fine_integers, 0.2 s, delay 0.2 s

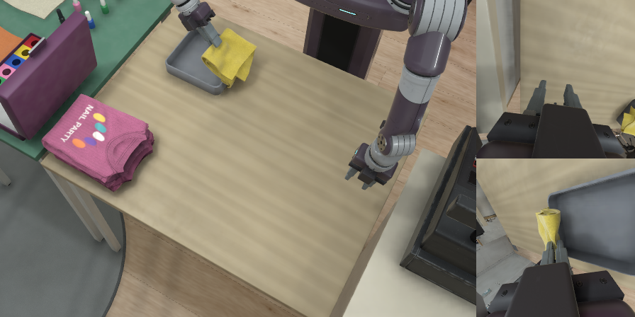R 225 -279 123, 1 61 -79, -4 -79 -61, 7. L 442 271 141, -1 -18 -98, 1 -98 18, 38. Base. Camera 1090 299 1300, -42 -24 -88, -50 87 0
22510,-27882,12261,-24879,489,32,741,44186,27133,14093,29643,95,-96,3751,0,0,0

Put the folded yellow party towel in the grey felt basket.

22494,-31621,9527,-25423,447,102,507,44180,27141,14091,29633,96,-96,3751,9,-8,-1
